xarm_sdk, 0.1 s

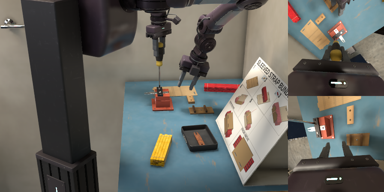R 464 -130 118, -1 37 -93, 53 -78 -32, 40. L 476 3 234, 0 -1 -100, -99 15 0, 29. Base. Camera -843 -795 707, 76 51 -40, 55 -84 -2
right.set_servo_cartesian([463.5, -130.2, 117.8, -160.8, -11.0, 30.2])
right.set_gripper_position(310)
left.set_servo_cartesian([476.0, 3.4, 234.4, -180.0, -0.4, -98.4])
left.set_gripper_position(223)
base.move(0.0, 0.0, 0.0)

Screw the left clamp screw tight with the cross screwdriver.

right.set_servo_cartesian([463.8, -130.2, 118.0, -160.8, -11.0, 30.2])
left.set_servo_cartesian([475.3, 3.9, 232.7, -180.3, 0.1, -127.4])
left.set_gripper_position(0)
base.move(0.1, 0.0, 0.0)
